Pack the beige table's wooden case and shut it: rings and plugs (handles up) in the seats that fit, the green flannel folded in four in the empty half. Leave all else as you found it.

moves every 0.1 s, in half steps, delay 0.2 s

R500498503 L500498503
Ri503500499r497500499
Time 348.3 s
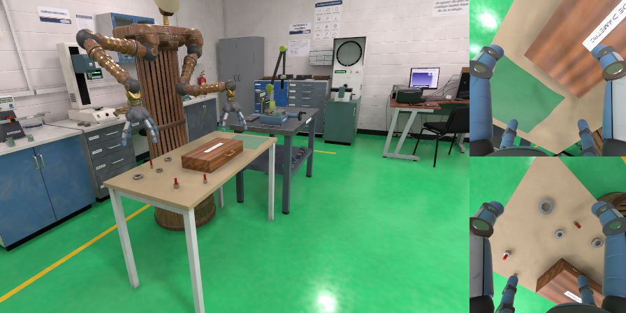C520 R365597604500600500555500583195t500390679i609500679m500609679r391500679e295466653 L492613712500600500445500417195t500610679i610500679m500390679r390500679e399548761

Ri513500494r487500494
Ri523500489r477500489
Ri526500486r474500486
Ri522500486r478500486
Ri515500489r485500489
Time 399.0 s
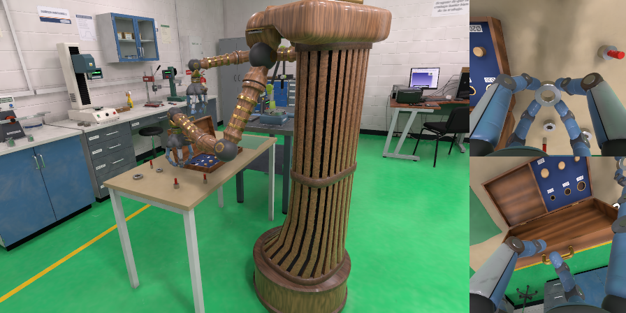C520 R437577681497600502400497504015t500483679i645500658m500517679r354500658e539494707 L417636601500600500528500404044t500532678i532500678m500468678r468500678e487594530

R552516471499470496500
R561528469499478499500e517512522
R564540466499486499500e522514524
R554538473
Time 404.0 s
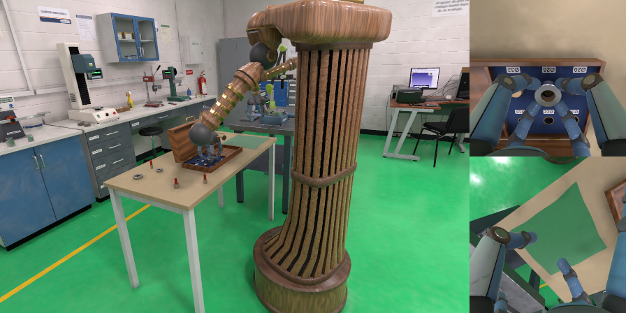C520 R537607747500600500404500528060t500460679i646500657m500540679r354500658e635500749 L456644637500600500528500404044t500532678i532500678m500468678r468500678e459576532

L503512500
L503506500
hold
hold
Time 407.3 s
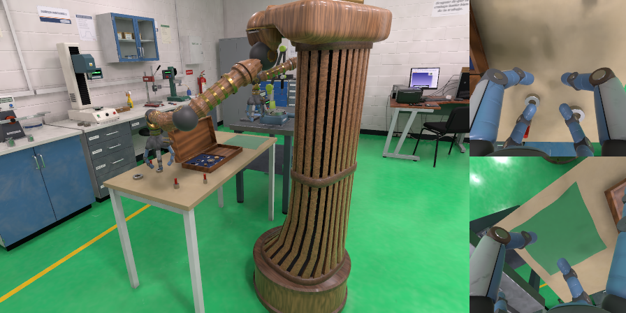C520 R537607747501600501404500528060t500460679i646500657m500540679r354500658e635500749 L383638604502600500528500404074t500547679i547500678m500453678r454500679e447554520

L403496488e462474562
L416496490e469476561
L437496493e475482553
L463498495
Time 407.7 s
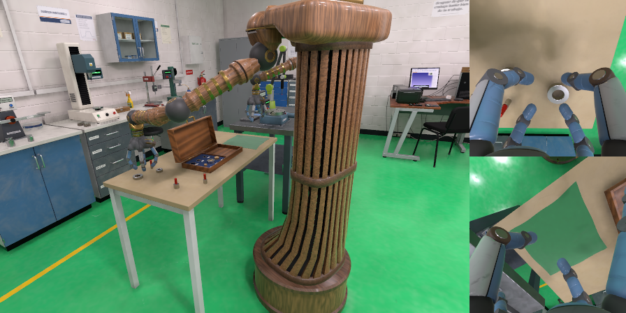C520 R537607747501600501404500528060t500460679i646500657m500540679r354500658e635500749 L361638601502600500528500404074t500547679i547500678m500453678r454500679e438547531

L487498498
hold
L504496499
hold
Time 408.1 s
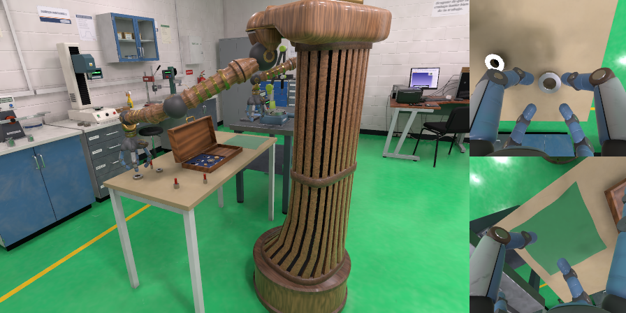C520 R537607747501600500404500528060t500460679i646500657m500540679r354500658e635500749 L353638600501600500528500404074t500547679i547500678m500453678r454500679e434545538

L503508500
L497524500
L496538498r501500499
L499546499t500497499i496500499m500505499r506500498
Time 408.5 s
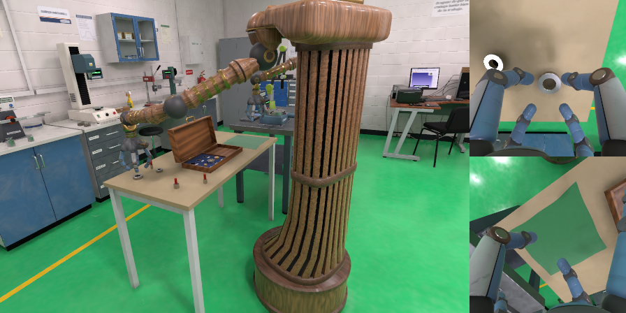C520 R537607747500600500404500528060t500460679i646500657m500540679r354500658e635500749 L353640600501600500528500404074t500547679i547500678m500453678r454500679e435545538

L501546499t500499500i499500500m500501500r502500500
L501536499t500499500i498500500m500502500r502500500
L503522500t500495499i492500498m500508498r507500498
Lt500501500i500500501m500500501r500500501
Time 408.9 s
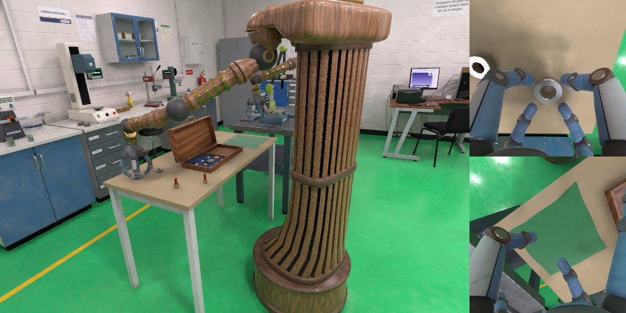C520 R537607747501600500404500528060t500460679i646500657m500540679r354500658e635500749 L352650600501600500528500404070t500545678i545500678m500456678r457500678e435549543

Lt500496499i494500499m500506499r506500499
Lt500501501i503500501m500497501r496500501
Lt500497501i497500501m500503501r503500501
Lt500498501i498500501m500503501r502500501
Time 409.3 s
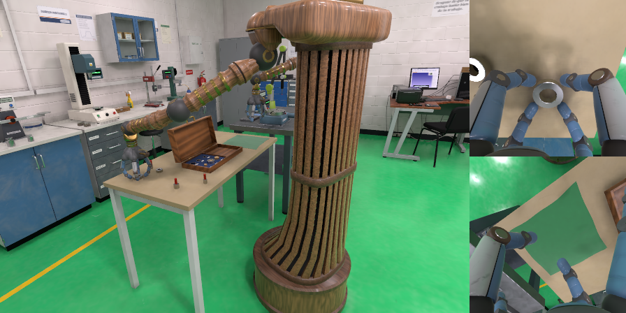C520 R537607747500600500404500528060t500460679i646500657m500540679r354500658e635500750 L352653600500600500528500404063t500543678i541500678m500460678r460500678e436550545

Lt500496501
Lt500495500i495500500m500505500r505500500
Lt500495500i495500500m500505500r505500500
Lt500494500i495500500m500501500r500500499
L504498499t500498499i497500499m500504498r504500498
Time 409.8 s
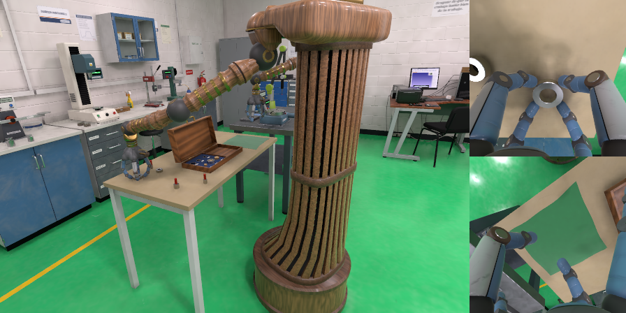C520 R537607747501600500404500528060t500460679i646500657m500540679r354500658e635500749 L352653600500600500528500404057t500539679i539500679m500462679r462500679e436550545

Lt500493497i491500496m500511496r511500496
Lt500489495i485501493m500518493r518500493
Lt500488494i483501492m500520491r520500492
L506484500m500519492
L508460500t500488495m500518492e493482490
L525446501i484500493r518499492e497482467
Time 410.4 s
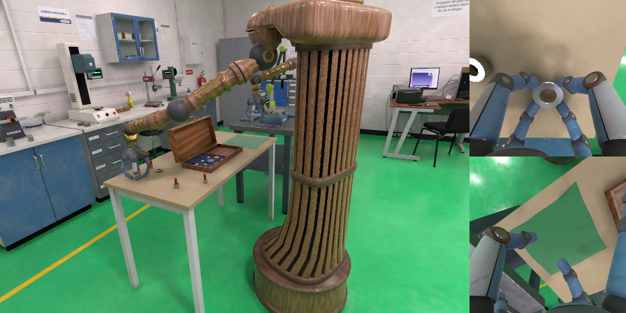C520 R537607747501600500404500528060t500460679i646500657m500540679r354500658e635500749 L352653600500600500528500404052t500536679i535500678m500464679r464500679e436550545

L559448506e511496447
L586460508e523510439
L600468512e527516443
L607478514e531520450
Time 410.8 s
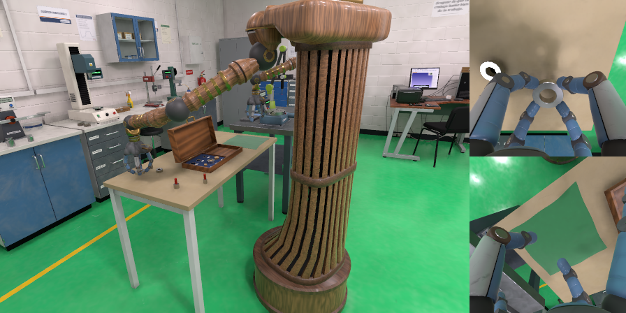C520 R537607747501600500404500528060t500460679i646500657m500540679r354500658e635500749 L359644601500600500528500404052t500536678i535500678m500464679r464500678e437548535

L608480512e529520457
L608480512e529520463
L607480514e527518470
L605480518
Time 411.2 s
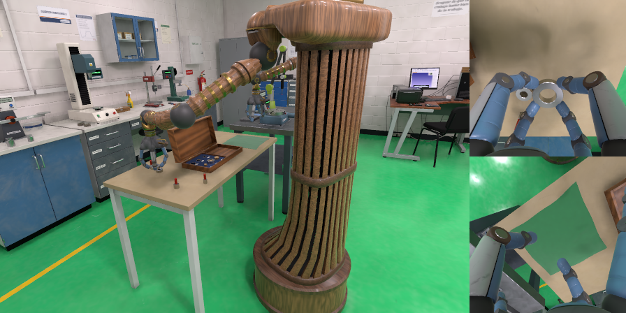C520 R537607747500600500404500528060t500460679i646500657m500540679r354500658e635500749 L381639603499600500528501404052t500536678i535500678m500464679r464500678e445553521

L605484526
L605486535
L600488544e506520516
L595492554e499520528
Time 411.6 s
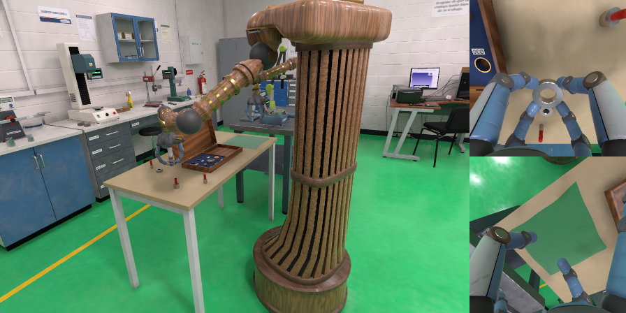C520 R537607747500600500404500528060t500460679i646500657m500540679r354500658e635500749 L404635608499600501528501404052t500536678i535500678m500464679r464500678e452557514

L589494559e497524541
L589496565e496526549
L586498565e493526555
L586498568
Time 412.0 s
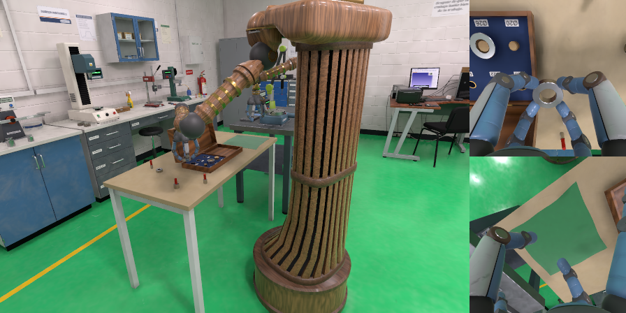C520 R537607747501600500404500528060t500460679i646500657m500540679r354500658e635500749 L425633619500600500528500404052t500536678i535500678m500464679r464500678e454563518

L585496566
L585496566
L585498566
L583502565
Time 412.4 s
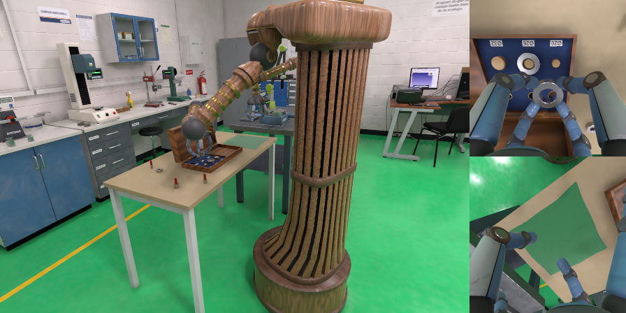C520 R537607747501600500404500528060t500460679i646500657m500540679r354500658e635500749 L444633634500600500528500404052t500536678i535500678m500464679r464500678e453569530

L576510560e505522568
L560520545
L531532523i484499493m499518492r518500493
L510532505
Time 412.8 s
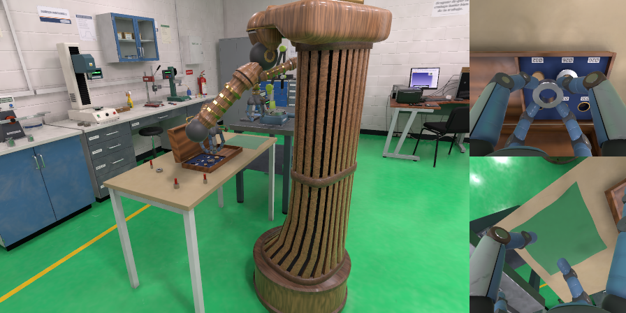C520 R537607748500600500404500528060t500460679i646500657m500540679r354500658e635500749 L462635649500600500528500404052t500536678i535500678m500464679r464500678e454575545

L500516497
hold
hold
hold
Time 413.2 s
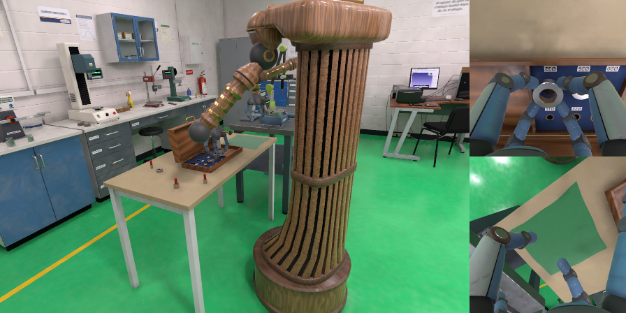C520 R538607747500600500404500528060t500460679i646500657m500540679r354500658e635500750 L466641652500600500528500404052t500536678i535499678m499464679r464500679e456577548

L501498499
hold
L500498497
hold
hold
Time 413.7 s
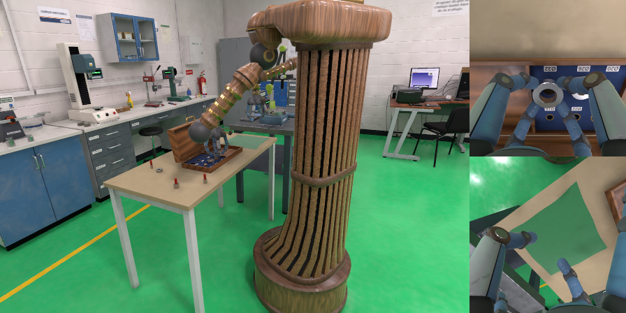C520 R538607748500600500404500528060t500460679i646500657m500540679r354500658e635500749 L466641652500600500528500404052t500536678i535499678m499464679r464500679e456577548

hold
L499500496
L496502493
L497504494
L500506497
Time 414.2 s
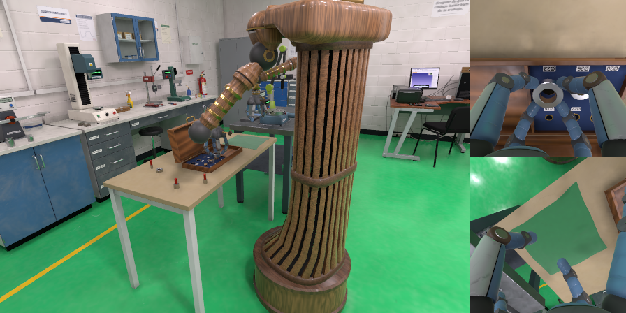C520 R538607748500600500404500528060t500460679i646500657m500540679r354500658e635500749 L465641652500600500528500404052t500536678i535499678m499464679r464500679e456577548

L503508497i484500493r518498492
L501508499
L501508499
L501510499
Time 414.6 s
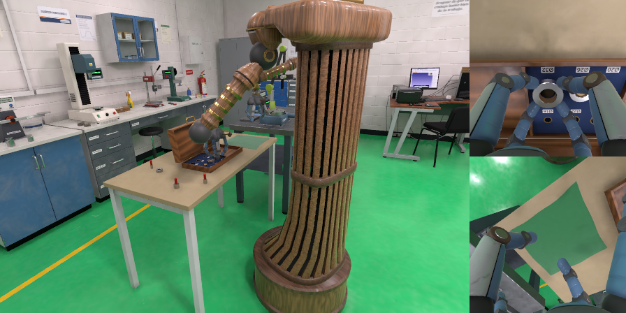C520 R537607747500600500404500528060t500460679i646500657m500540679r354500658e635500749 L465643651500600500528500404052t500536678i535499678m499464679r464500679e457578547

L501510499
L501510499
hold
L500500497
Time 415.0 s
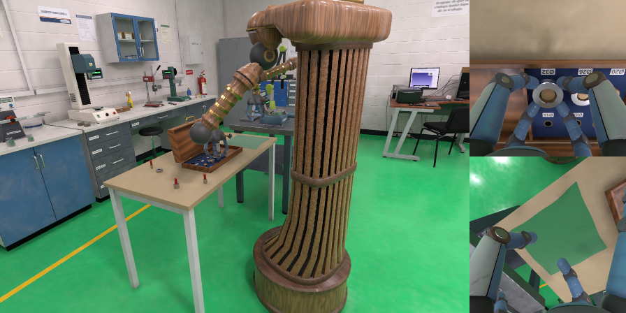C520 R538607748500600500404500528060t500460679i646500657m500540679r354500658e635500749 L465646651500600500528500404052t500536678i535499678m500464679r464500679e458578547

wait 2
Lt500491496i488500495m499514494r514499495
Lt500497499i496500499m500505499r505500499
Lt500501500i501500500m500499500r499500500
L501500499t500501500i501500500m500499500r499500500
Lt500502500i501500500m500498500r498500500
Lt500502500i502500500m500498500r498500500
Lt500505500i505500500m500495500r496500500
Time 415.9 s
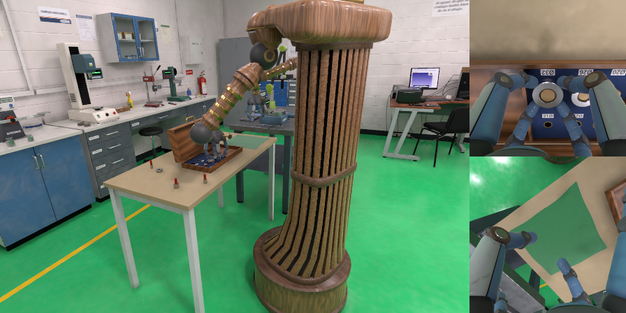C520 R538607747500600500404500528060t500460679i646500657m500540679r354500658e635500749 L465647651500600500528500404056t500538679i537500679m500462679r462500679e458578547

Lt500504500r496500500
hold
hold
L500494497t500497500i497500500m500503500r503500500
L499474496t500491500i492500500m500509500r509500500
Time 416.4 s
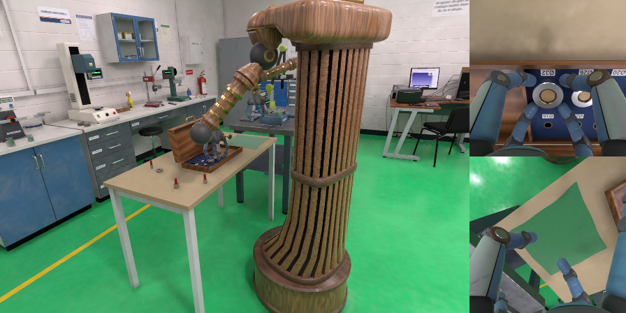C520 R538607748500600500404500528060t500460679i646500657m500540679r354500658e635500749 L465647651500600500528500404065t500543679i542500679m500458679r458500679e458578547

L492456491t500488500i488500500m500512500r512500500
L467452473t500488500i488500500m500513500r513500500
L443458452t500498499i498500499m500503499r503500499
L427468437t500495498i492500497m500509497r509500497e480464445
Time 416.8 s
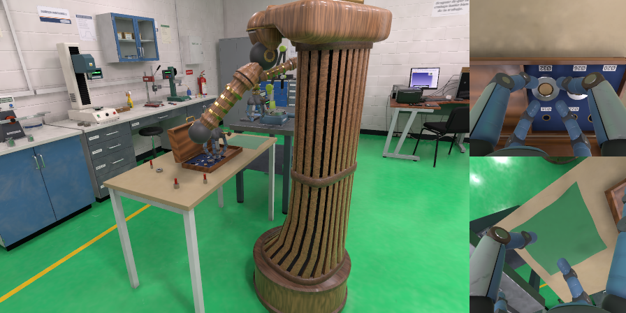C520 R538607748500600500404500528060t500460679i646500657m500540679r354500658e635500749 L463640650500600500528500404046t500533679i534500679m500467679r467500679e457577546

L422476433t500496500i496500500m500504500r503500500
L420480433t500496499i495500499m500506498r506500498
L420480435t500494497i491500496m500510495r510500495
L421480434t500501501i501500501m500499501r499500501
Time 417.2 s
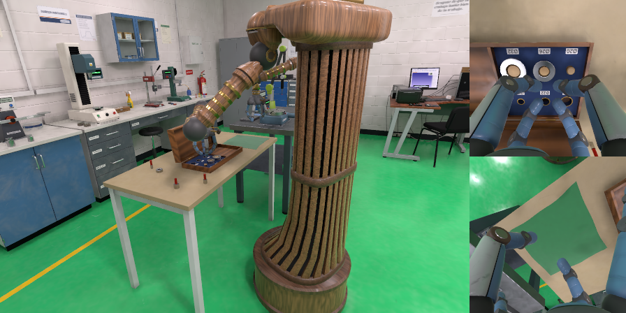C520 R537607747500600500404500528060t500460679i646500657m500540679r354500658e635500749 L447634636500600501528501404032t500526678i527500678m500474678r474500678e453570533

L421480434t500498499i497500499m500503499r503500499
L420478435t500495498i493500497m500507497r507500497e491462460
L418480440t500501501i502500501m500498501r498500501e489462467
L412484451t500499500i498500499m500502499r502500499e484466482
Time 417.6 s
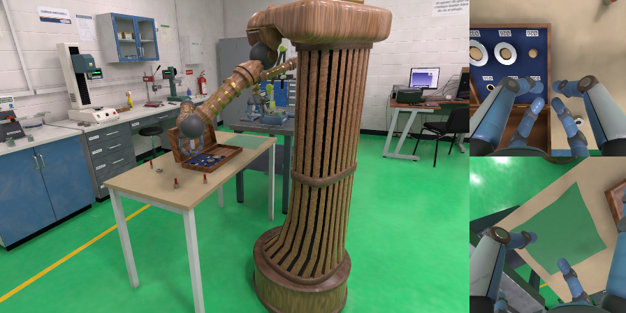C520 R537607747500600500404500528060t500460679i646500657m500540679r354500658e635500749 L428630622500600501528500404026t500524677i523500677m500478677r478500676e453563521

L405488467t500504503i506500504m500492504r492500504
L401494493
L402500514
L406506534
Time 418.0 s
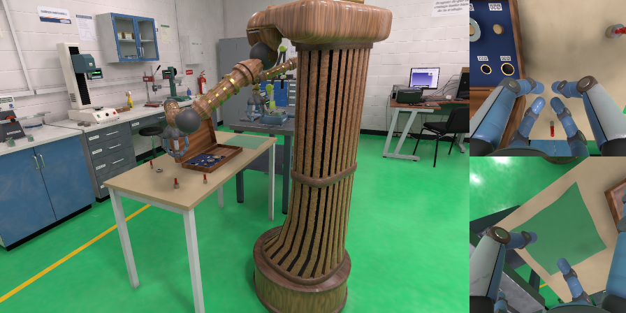C520 R537607747500600500404500528060t500460679i646500657m500540679r354500658e635500749 L407627612501600500528500404027t500524678i523500677m500478677r478500677e450556516

L411510548e454478580
L414510554e453474588
L414508557e459476594
L417510554e464478597
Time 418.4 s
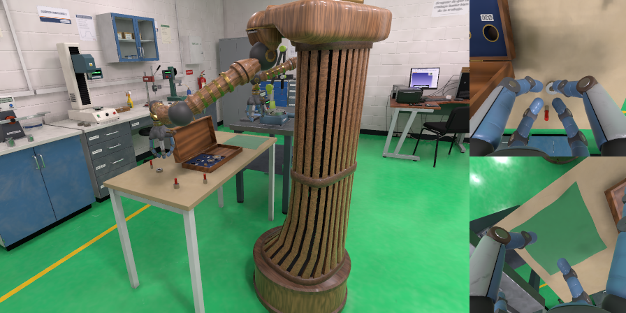C520 R537607747501600500404500528060t500460679i646500657m500540679r354500658e635500749 L386629620502600500528499404031t500526679i525500679m500475679r474500678e441551529

L423508552
L440506541
L459504529
L481500515
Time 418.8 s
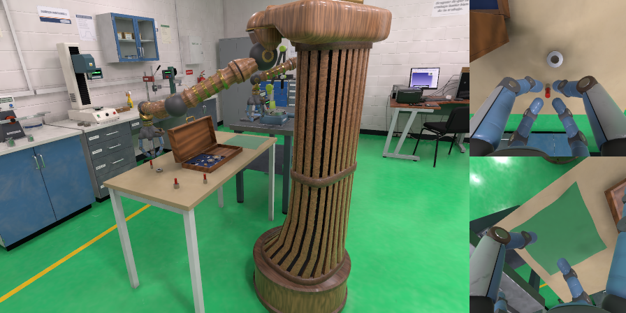C520 R537607747501600500404500528060t500460679i646500657m500540679r354500658e635500750 L367631632502600500528499404031t500526679i525500679m500475679r474500678e433545549

L498498504
hold
hold
hold
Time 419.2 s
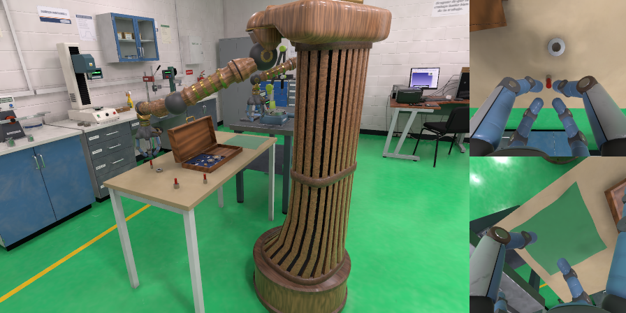C520 R537607747500600500404500528060t500460679i646500657m500540679r354500658e635500750 L363632635501600500528500404031t500526679i525500679m500475679r474500678e431544557

hold
hold
hold
L503496500
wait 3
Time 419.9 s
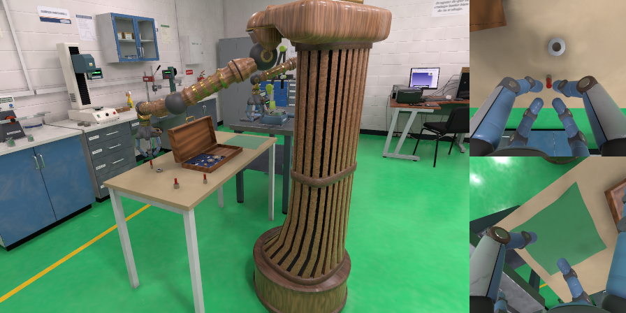C520 R537607747500600500404500528060t500460679i646500657m500540679r354500658e635500749 L363632635500600500528500404031t500526679i525500679m500475679r474500678e431544557

L501514499
L500530497t500497500i497500500m500502500r502500500
L500538497t500498499i497500499m500503499r502500499
L501540499t500494497i491500496m500508496r508500496
L503536500t500499500i499500500m500501500r501500500
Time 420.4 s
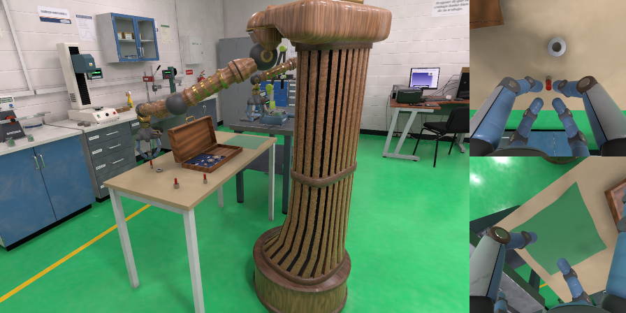C520 R537607747500600500404500528060t500460679i646500657m500540679r354500658e635500749 L363636635501600500528500404031t500525679i525500679m500475679r475500679e432545558

L504526499t500496499i495500498m500505498r505500498e502504520
L504512499t500493497i491500495m500509496r509500496
Lt500501501i503500502m500498502r498500502
Lt500504502r496500503
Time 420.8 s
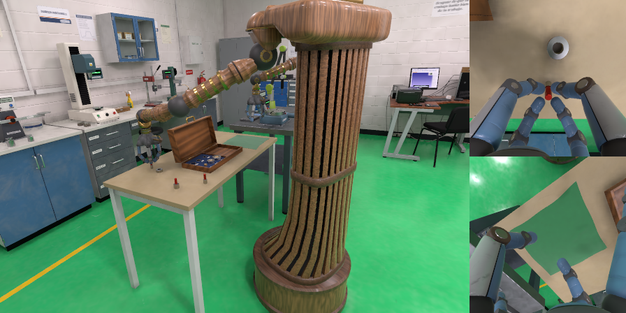C520 R537607747501600500404500528060t500460679i646500657m500540679r354500658e635500749 L363644635501600500528500404023t500521678i520500677m500479677r479500677e433548561

L501496499t500503503m500495504r492500504
Lt500497501m500503501
hold
Lt500495500m500506500r499500500
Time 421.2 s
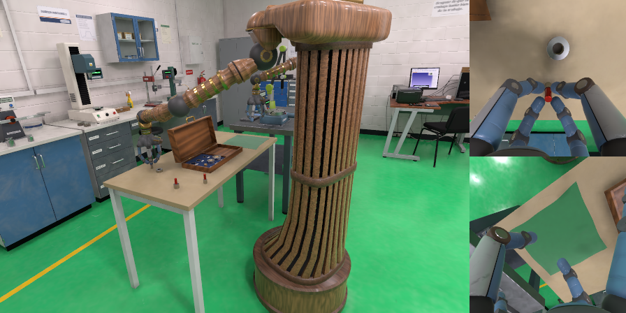C520 R537607747500600500404500528060t500460679i646500657m500540679r354500658e635500749 L362645634500600500528500404024t500522679i522500679m500478679r478500678e433548561

Lt500495500m500505500
Lt500495500m500505500
Lt500495500m500506500
Lt500497498i495500498m500505497r505500498
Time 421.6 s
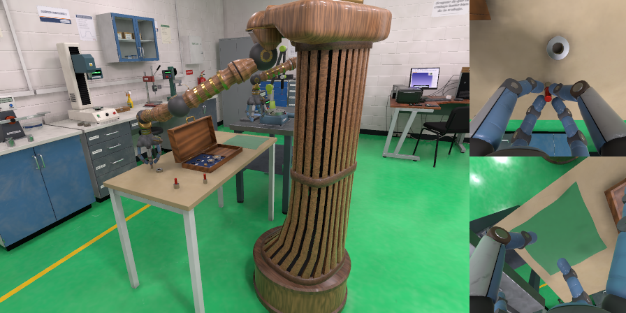C520 R537607747500600500404500528060t500460679i646500657m500540679r354500658e635500749 L362645635500600500528500404012t500516679i523500679m500484679r476500679e433548561

Lt500493495i488500494m500512492r511500495
Lt500488492i482500491m500518488r517500492
L503494500i486500492m500518489r514500493
L504474499i492500495r508500495
